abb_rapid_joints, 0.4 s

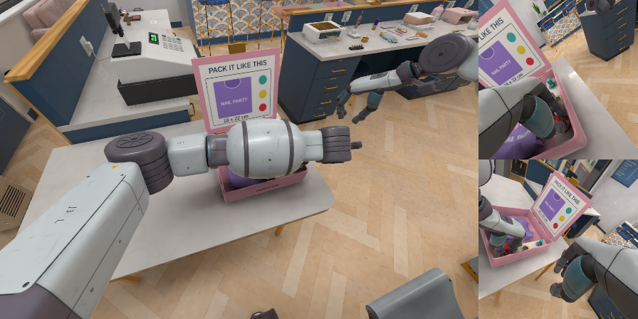R joints 105 100 -87 111 104 -50 -25, 545 -565 213, 0 0 -100, 87 50 0, 25, tips 21 35 154, 30 81 155, 6 81 154. L joints 93 -10 -95 96 33 -101 103, 517 -363 71, 1 0 -100, -100 0 -1, 11, tips 22 -41 154, 30 -70 155, 6 -73 155. Torso joints 468. Base. Head -20 52. Camera 193 -26 622, 58 -21 -79, -34 -94 0
T_ROB_R: MoveAbsJ [105.0,99.9,-86.7,110.7,104.2,-49.7,-25.0], vmax, fine, tool0;
T_ROB_R: g_MoveTo 25.2;
T_ROB_R: Set_thumb [21.4,35.0,153.6];
T_ROB_R: Set_index [29.8,80.8,154.8];
T_ROB_R: Set_middle [5.8,80.6,154.2];
T_ROB_L: MoveAbsJ [92.9,-10.3,-95.5,95.6,32.5,-100.5,103.0], vmax, fine, tool0;
T_ROB_L: g_MoveTo 10.8;
T_ROB_L: Set_thumb [21.9,-40.6,153.6];
T_ROB_L: Set_index [30.0,-70.2,154.8];
T_ROB_L: Set_middle [5.9,-73.4,155.4];
Set_torso [468.5];
Set_base [0.0,0.0,0.0];
Set_head [-20.0,51.9];

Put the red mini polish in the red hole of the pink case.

T_ROB_R: MoveAbsJ [105.0,99.8,-86.7,110.7,104.2,-49.7,-25.1], vmax, fine, tool0;
T_ROB_R: Set_thumb [21.6,35.0,153.7];
T_ROB_R: Set_index [29.9,81.0,154.9];
T_ROB_R: Set_middle [5.8,80.3,154.9];
T_ROB_L: MoveAbsJ [92.4,-10.3,-95.9,95.2,32.0,-100.1,103.1], vmax, fine, tool0;
T_ROB_L: g_MoveTo 0.0;
T_ROB_L: Set_thumb [21.6,-47.7,151.9];
T_ROB_L: Set_index [29.2,-66.4,153.7];
T_ROB_L: Set_middle [6.3,-68.5,153.4];
Set_head [-19.9,51.9];
